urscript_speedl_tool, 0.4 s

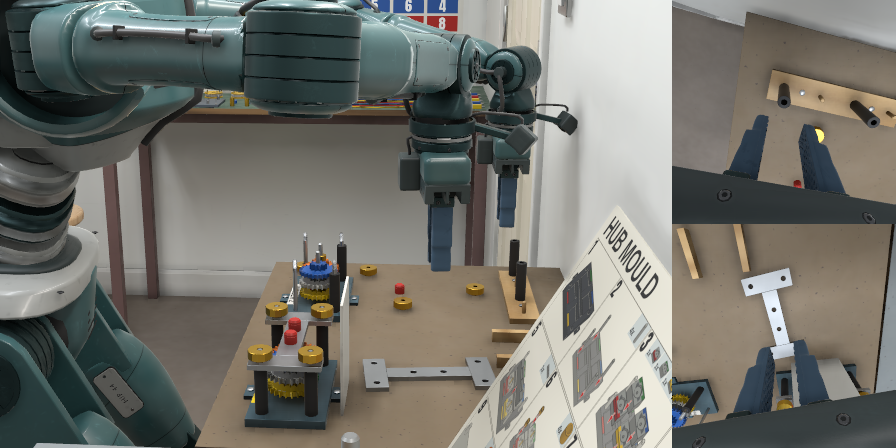R 111 334 1009, 0 100 0, 2 0 -100, 20. L 242 385 1345, -1 100 0, -7 0 -100, 30. Base. Camera 485, 0 28 96, 100 1 0

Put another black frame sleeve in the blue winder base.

speedl(in_tool([0.000, 0.000, 0.000, 0.00, 0.00, 0.00]), a=5) # right
rq_move(209) # right
speedl(in_tool([0.031, -0.005, 0.004, 0.01, 0.00, 0.03]), a=5) # left
rq_move(184) # left
set_base([0.000, 0.000, 0.000])
